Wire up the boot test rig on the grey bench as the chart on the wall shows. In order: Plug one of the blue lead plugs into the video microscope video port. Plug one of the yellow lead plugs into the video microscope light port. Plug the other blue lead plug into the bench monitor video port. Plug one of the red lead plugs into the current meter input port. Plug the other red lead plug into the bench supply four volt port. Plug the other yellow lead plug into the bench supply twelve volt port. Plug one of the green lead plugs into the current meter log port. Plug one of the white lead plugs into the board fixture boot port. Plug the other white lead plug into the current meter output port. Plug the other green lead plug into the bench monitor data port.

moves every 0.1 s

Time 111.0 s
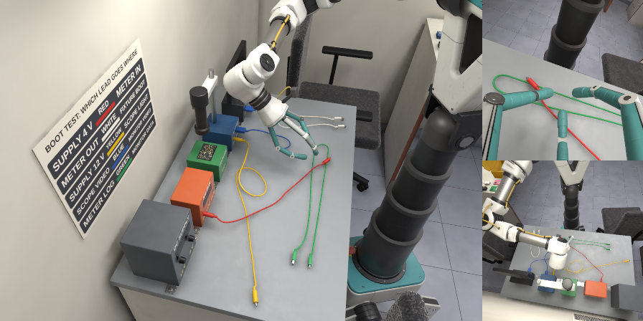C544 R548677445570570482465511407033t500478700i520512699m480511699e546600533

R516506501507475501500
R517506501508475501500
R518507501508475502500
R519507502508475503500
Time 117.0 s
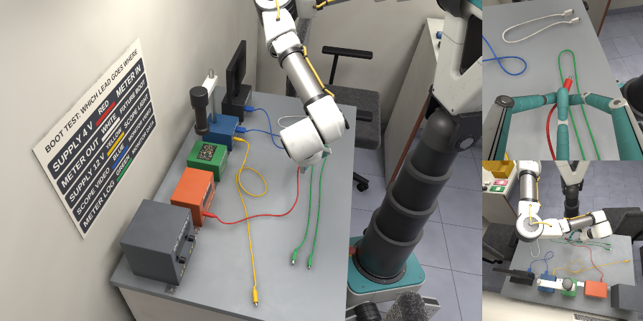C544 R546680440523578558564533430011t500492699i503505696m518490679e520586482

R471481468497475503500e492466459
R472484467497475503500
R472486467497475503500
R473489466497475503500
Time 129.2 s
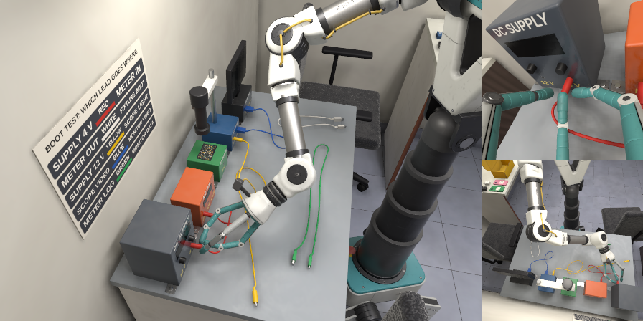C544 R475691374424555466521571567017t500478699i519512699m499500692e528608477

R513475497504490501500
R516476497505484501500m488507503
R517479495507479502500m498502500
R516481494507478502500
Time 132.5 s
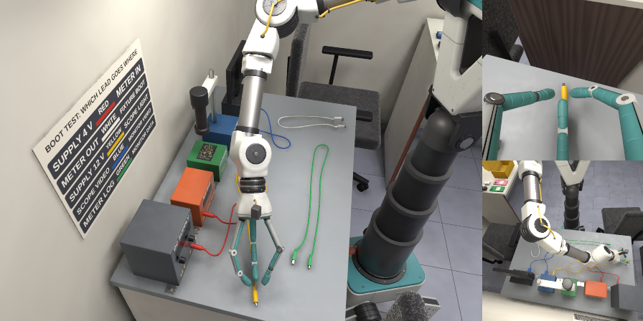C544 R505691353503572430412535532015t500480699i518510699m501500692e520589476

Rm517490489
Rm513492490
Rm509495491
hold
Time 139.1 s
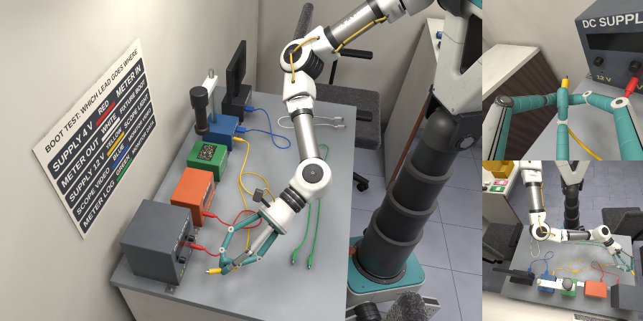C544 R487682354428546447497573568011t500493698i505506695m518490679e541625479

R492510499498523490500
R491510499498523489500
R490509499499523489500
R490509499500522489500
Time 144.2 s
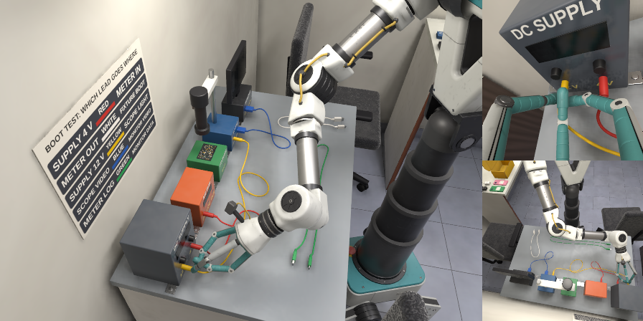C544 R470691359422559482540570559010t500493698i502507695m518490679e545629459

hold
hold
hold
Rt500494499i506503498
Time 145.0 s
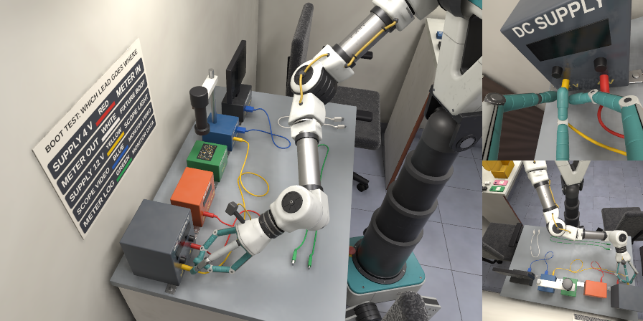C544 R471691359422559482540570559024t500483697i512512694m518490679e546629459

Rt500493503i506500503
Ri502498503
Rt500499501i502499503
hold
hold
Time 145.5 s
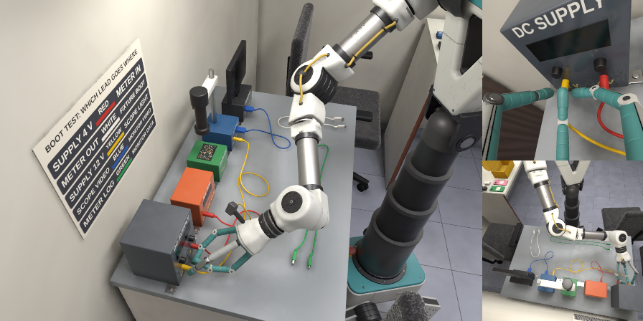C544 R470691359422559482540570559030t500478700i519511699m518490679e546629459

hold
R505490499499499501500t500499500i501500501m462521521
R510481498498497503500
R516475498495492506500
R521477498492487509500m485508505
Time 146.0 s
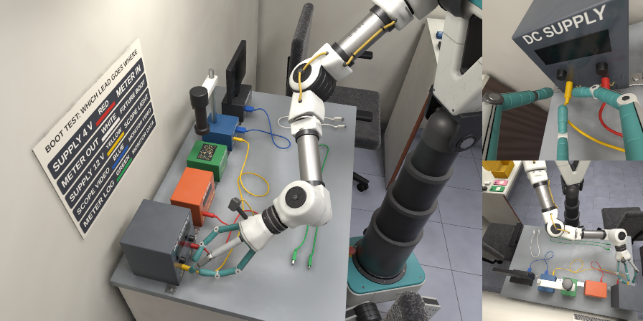C544 R472686358421557478536573559030t500477700i520511700m485509699e545629462

R524481501490483512500m492504502
R525484503490481513500m499501500
R525486505491480513500
R525487505491480513500m502499499
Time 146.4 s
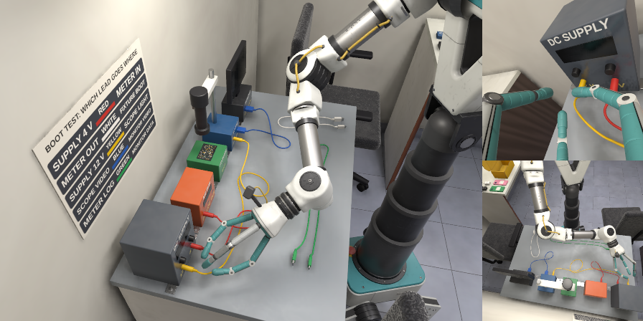C544 R480680358420543458515582555034t500477700i520511700m479512700e544630476

R524489506492479513500
R523490506494479513500
R523492506495478513500m501500500
R523493505497478513500e495487533
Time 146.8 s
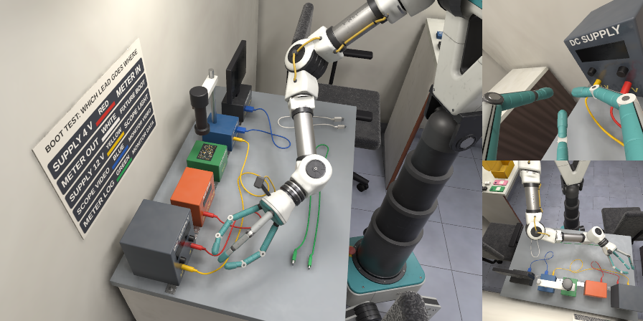C544 R487676358427528438491586550033t500477700i520511700m480511699e544628489

R522494505498478513500e492485529
R522495505500477513500e490481525
R522496504501477513500e488479521
R522497504503477513500
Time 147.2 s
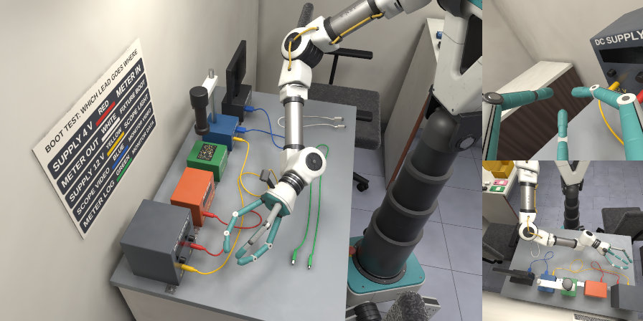C544 R495673359441518421467584543033t500477700i520511700m480511699e542623497

R522498503505478513500
R522497502507478513500
R522498502509479512500
R522498502510480512500
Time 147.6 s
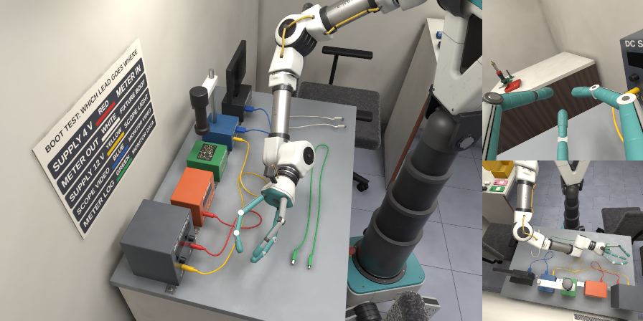C544 R503673360458516410446575538033t500477700i520511700m480511699e537615500

R523498502511480512500
R523499502512481512500
R523498502514481512500
R523499502515482512500
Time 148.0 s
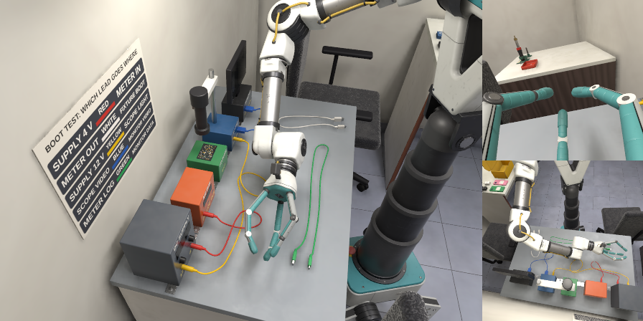C544 R511673360475523406430562534033t500477700i520511700m480511699e530605501

R523498502516483512500
R524499502517484512500
R525500503517485512500
R525500504517486512500
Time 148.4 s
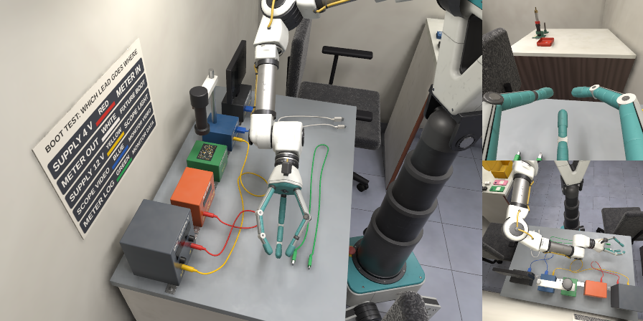C544 R519674361488537408416546530033t500477700i520511700m480511699e526595500

R525501503516488511500
R524500503515489510500e520530523
R524502504515490510500
R525503507516491511500
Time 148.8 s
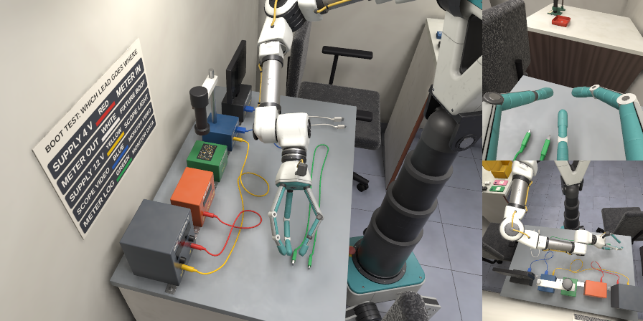C544 R526676363494551414408531525033t500477700i520511700m480511699e530601506

R526504509518492513500
R528507511519493515500
R529509512519495516500
R531514512519497517500
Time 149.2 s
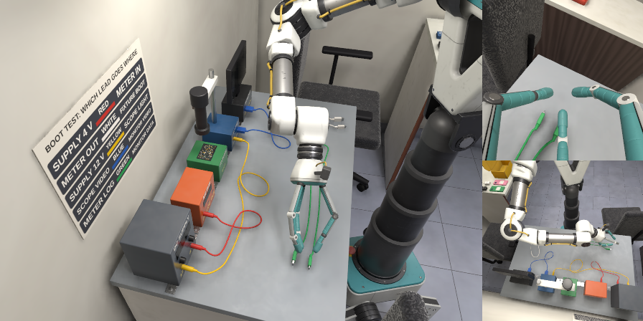C544 R535679367493566425403513521033t500477700i520511700m480511699e534608507

R529518511517499517500
R520523507514500515500
R511524503510501511500
R504518500506501507500
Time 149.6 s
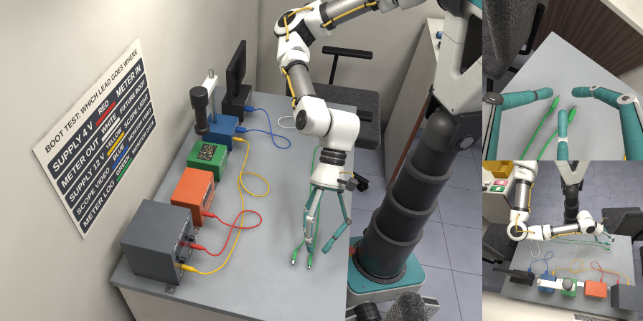C544 R541686371481575436402493520033t500477700i520511700m481511699e537615503

hold
hold
R501501500501500500500
hold
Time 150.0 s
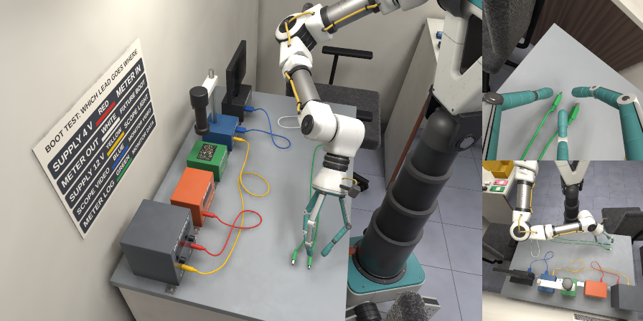C544 R541689371479576438403490521033t500477700i520511700m481511699e538616501

hold
Rt500499500i496498499m504497500
Ri487493500m512493501
Rt500499500i487493500m512493500
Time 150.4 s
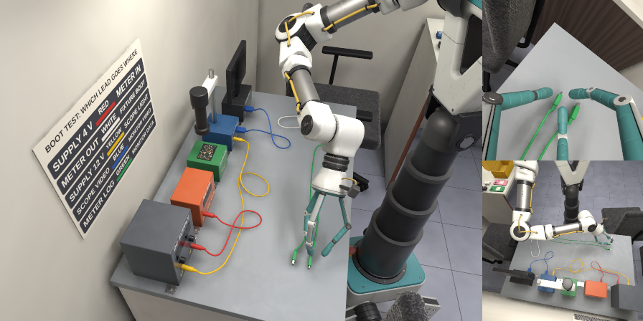C544 R541689371479576439403490521022t500476700i512507700m488507700e537616501

Ri490494500m510495500
hold
Rm502499500
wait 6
R502500499
hold
hold
hold
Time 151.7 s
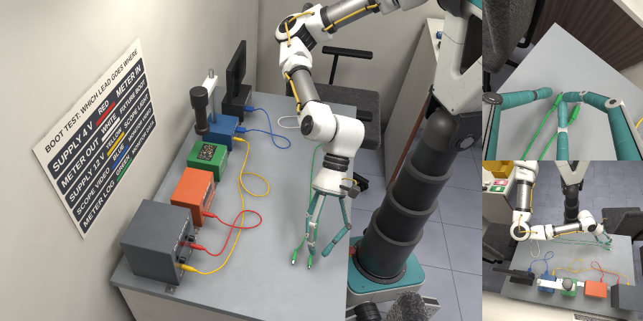C544 R541689371479576439403490521012t500476700i506503700m494504700e538616501

R495508499500502500500
R490518499501504500500
R490525499501504501500
R494525500
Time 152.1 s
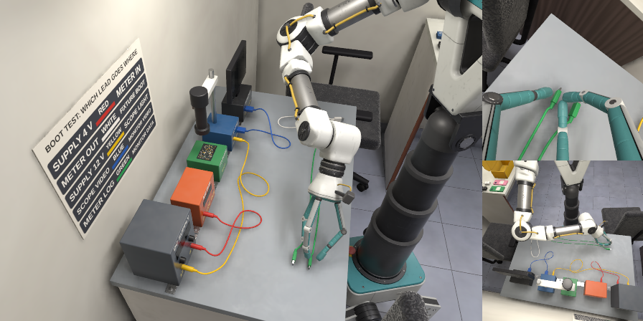C544 R538695371477577440403490524012t500476700i506503700m494504700e539618500

R499518500
R501510500500501500500
R501503499
hold
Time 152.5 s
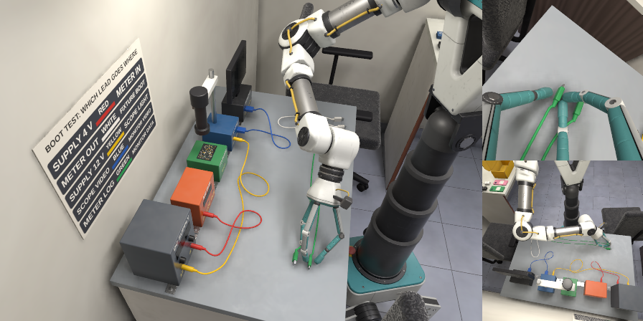C544 R538698371476576440404490525012t500476700i506503700m494504700e540620500

Rt500499500m500499499
hold
Rt500505500i495497500m505497500
R500500499m504498500
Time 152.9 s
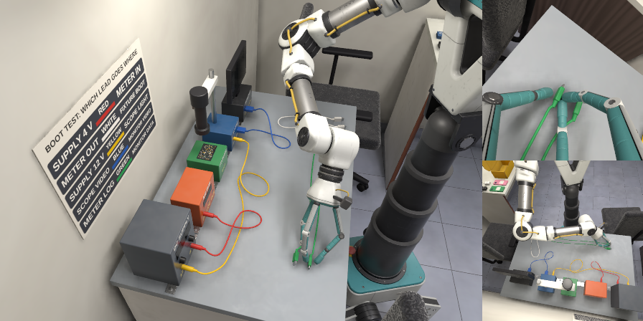C544 R538698371476577440404490525009t500478699i505502700m495502700e540620500

Ri494497499m504498500
Rt500505500i493498498m506497499
Rt500505500
Rt500501500i496499498m503500499
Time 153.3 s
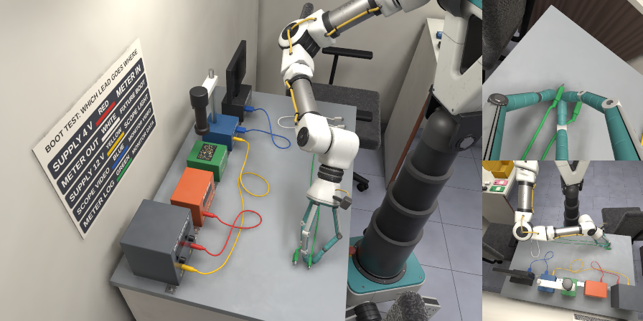C544 R538698371476577440404490525005t500483700i505501701m496501701e540620500

R500495498t500516494i475488488m522489489
R500485498499501499500t500532486i457477473m540478474
R500477499497503496500t500534484i455476470m543476471
R500473500494506490500t500529488i459478474m540478475
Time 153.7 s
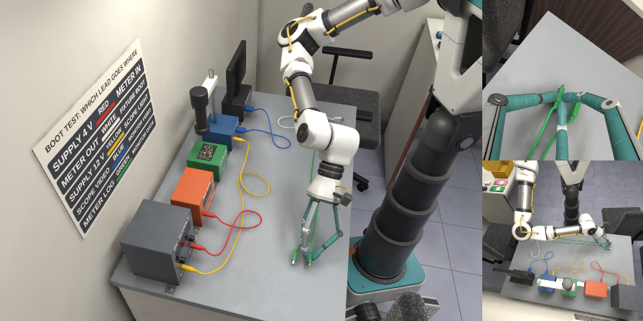C544 R538694371477576439404492527000t500487697i503501700m497501700e540619500

R498475501491509485500
R496477501490510482500t500527489
R493480502489511481500
R491482502489511481500
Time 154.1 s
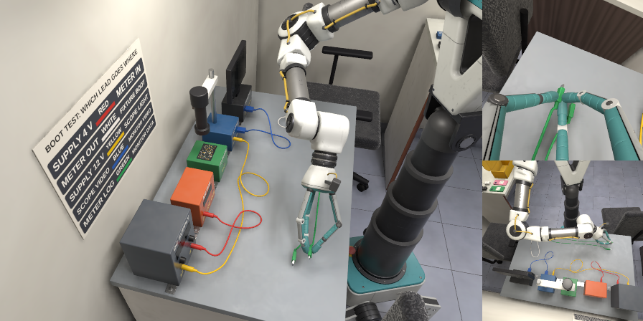C544 R537687371484573434408514537001t500487697i503501700m497501700e540617506

R490483503489511480500e502490520
R489484503489511480500e501489519
R489485503489511480500
R489486503490511480500
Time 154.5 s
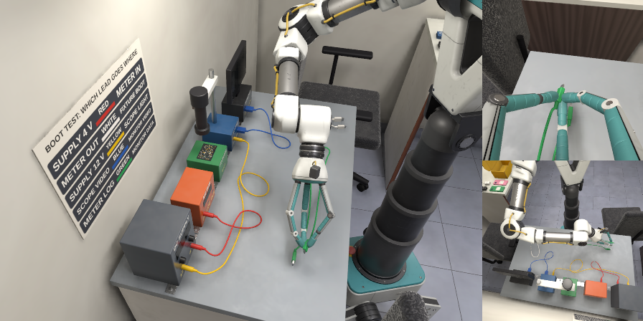C544 R534682372492568427419538544001t500487697i503501700m497501700e541615511

R489486503490511479500
R489486503490511479500
R488487504490511479500
R488487504490511480500
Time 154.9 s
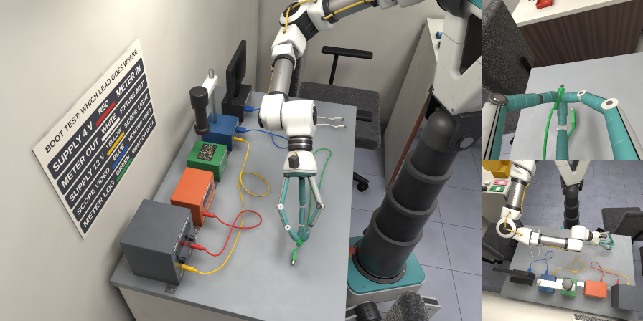C544 R530677373498561421436560548001t500487697i503501700m497501700e542613516

R487488506490511480500
R487488506491511479500
R487489507491511479500
R487490509492511479500
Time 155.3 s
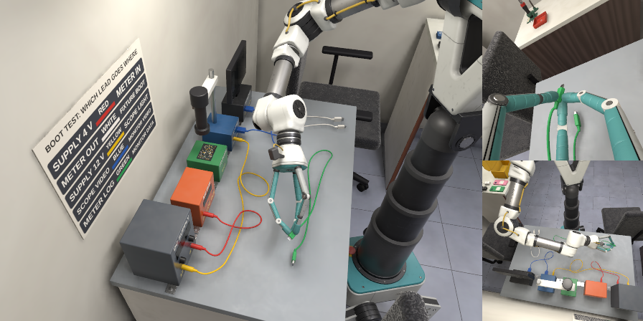C544 R526673375501553415458577548001t500487697i503501700m497501700e546615520

R487491510492511479500
R487491512493512479500
R486492514493513479500
R485493515494513479500
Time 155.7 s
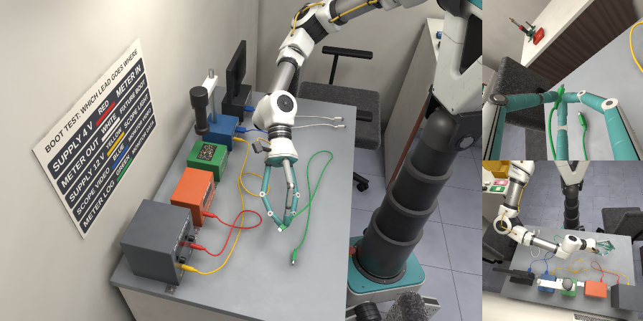C544 R521670379501546411484588545001t500487697i503501700m497501700e552619524

R485494517495514479500
R484496519497515480500
R484498522499517481500
R482498524500519484500
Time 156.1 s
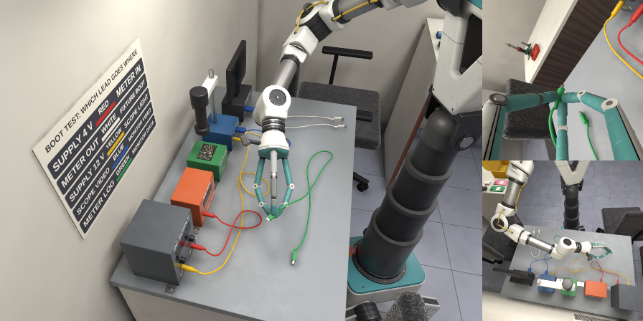C544 R515669385496544410511590543001t500487697i503501700m497501700e556619528

R482501526501521487500
R481504526503522490500
R482508524504522494500
R485508518503520498500t500529488i457476472m542477473
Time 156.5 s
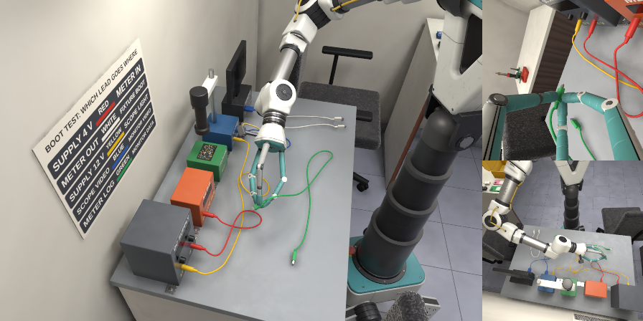C544 R508671394480547414530586540001t500487697i503501700m497501700e555612534

R488508513502517501500t500527489i459477474m539478475e466450501
R489509512501516502500t500530487i456475470m543476471e463451492
R488514514501518505500t500534485i451473466m547473467e469465487
R487520516501521507500t500538482i447470461m551471462
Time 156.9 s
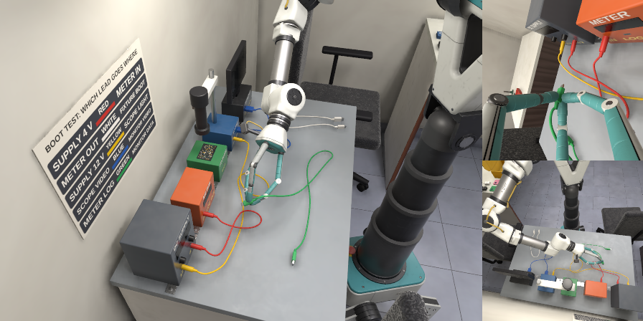C544 R502675398463547420535587534000t500487697i503501700m497501700e543597532

R487525517501523510500
R485527515499523512500t500530487i455475470m543475471
R484528514498522513500t500531486i454474468m545474469
R483529512496521515500t500528488i457476472m541476473
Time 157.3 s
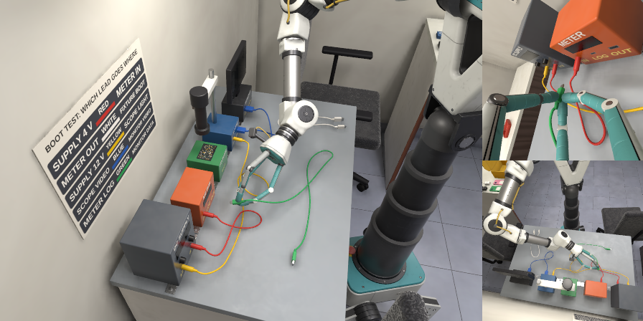C544 R495683404439540431531592525000t500487697i503501700m497501700e542602528

R481528510495520516500t500527489i458476473m540477474
R480527508495518516500i459477474m539478475
R479523506495514513500
R480517505496509509500e504522478
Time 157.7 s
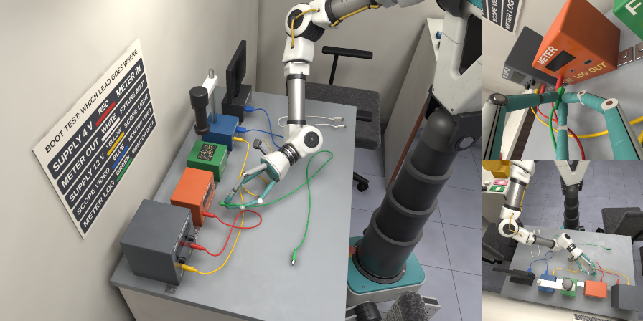C544 R488691407422525442520597515000t500487697i503502700m497502700e546616520

R486510503498505505500
hold
hold
hold
hold
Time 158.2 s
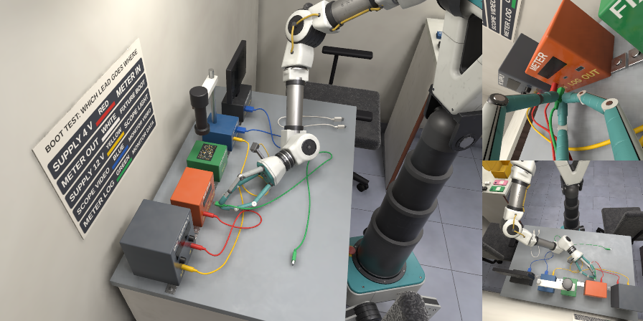C544 R484693408420522444518598513000t500487697i503502700m497502700e547619516

R498499500
R495499501
R492499502500501499500
R492499502
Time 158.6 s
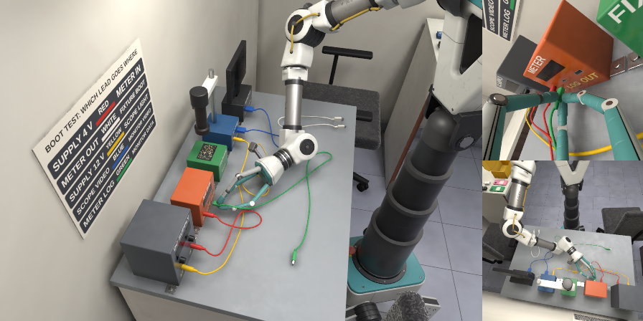C544 R483693409420522445518597513000t500487697i503502700m497502700e546618516

hold
hold
R500499499
hold
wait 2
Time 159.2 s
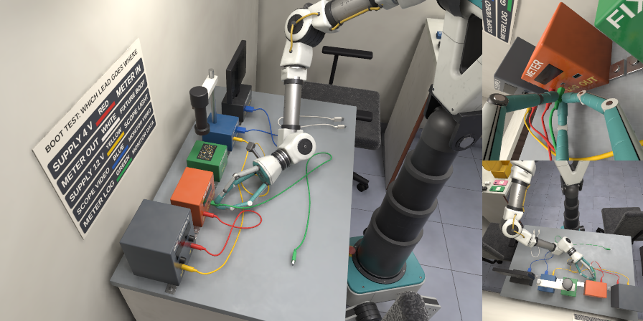C544 R481693409420523445519597513000t500487697i503502700m497502700e546618516

hold
hold
R501498499
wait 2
R500498499502500500500
R499498500503500499500
R498497500504500499500
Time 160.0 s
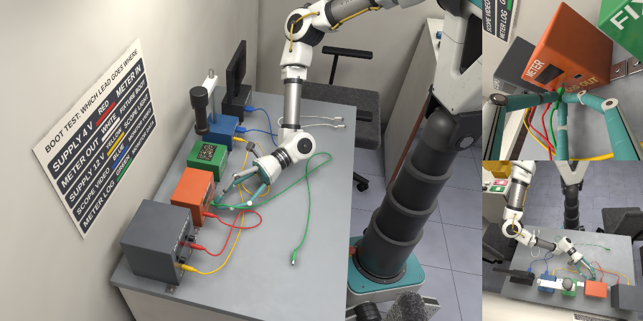C544 R481693409420524445519597515000t500487697i503502700m497502700e546618516

R496497501504500499500
R495496501506500499500
R495496501507500499500t500528488i457475472m542476473
R496497500504500499500t500532486i453473467m546474468
